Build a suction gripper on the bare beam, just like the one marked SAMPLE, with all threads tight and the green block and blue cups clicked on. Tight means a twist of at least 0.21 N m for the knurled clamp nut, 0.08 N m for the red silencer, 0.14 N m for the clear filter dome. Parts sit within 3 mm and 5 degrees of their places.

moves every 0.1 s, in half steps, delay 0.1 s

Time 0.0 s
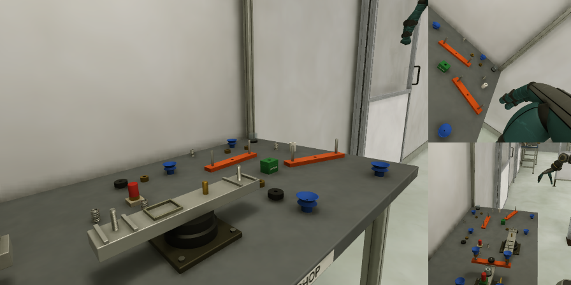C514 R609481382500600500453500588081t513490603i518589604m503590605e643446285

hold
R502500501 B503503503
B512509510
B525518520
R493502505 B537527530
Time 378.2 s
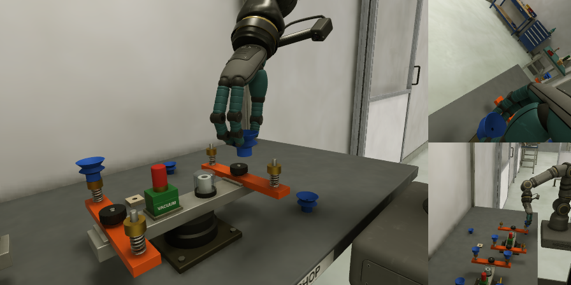C514 R504513326501600501440502420031t513517604i517560605m503562605e591446333

R373484409496476502500
R379496414496476502500
R398516429498480503500
R421534445498484503500
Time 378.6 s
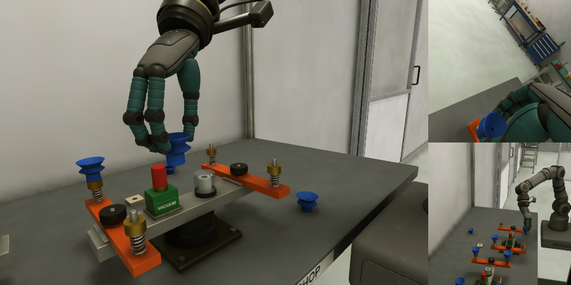C514 R484512312501600501451501413031t513517604i517560605m503562605e571452340

R450540466
R474536482
R491524495
hold
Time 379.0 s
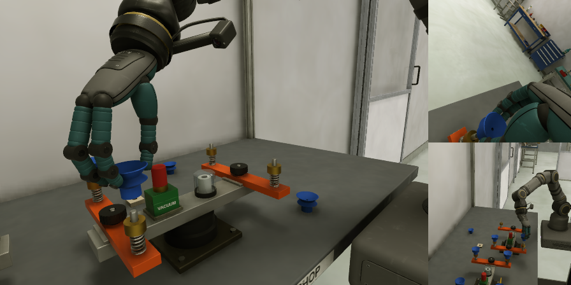C514 R478518307500600500455500411031t513517604i517560605m503562605e564456341

hold
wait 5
R502498504
hold
hold
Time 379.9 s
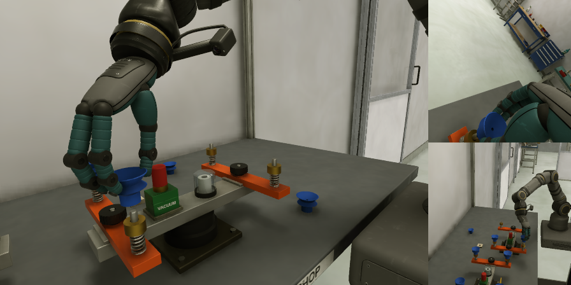C514 R478518307500600500455500411031t513517604i517560605m503562605e564456341

hold
R506502502502500501500
R510508503502500504500
R510512503
R503512502
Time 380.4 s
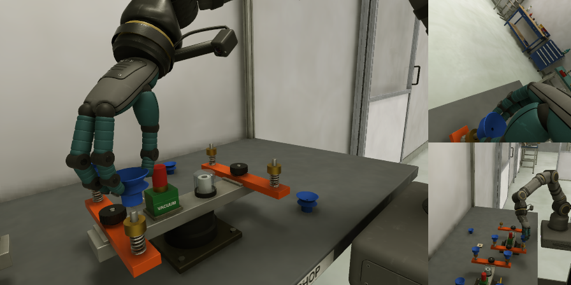C514 R479519307499600500455500411031t513517604i517560605m503562605e565455341

R494512501
R490514497
R494514498
R500512500
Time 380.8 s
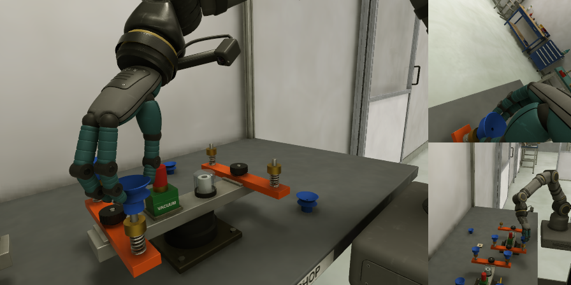C514 R478521307498600501455500411031t513517604i517560605m503562605e563456341

hold
R503504502
hold
hold
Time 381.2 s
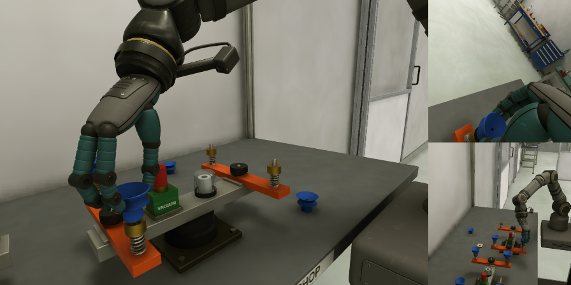C514 R478523307498600501455500411031t513517604i517560605m503561605e563456341

hold
Rt500510498i500493498m500497499
R502502501t500503500i500498500m500499500
Rt500499500i500501500m500501500
Rt500499500i500501500m500502500
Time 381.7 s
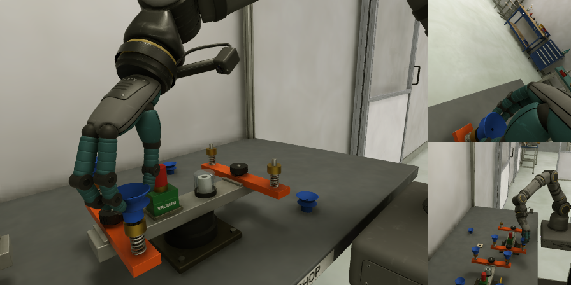C514 R478523307498600501455500411033t512516605i518561605m503562605e563456341

Rt500499500i500502500m500502500
R500496503t500498500i500503500m500503500
R500486503t500495500i500507500m500506500
R502474504m500505500
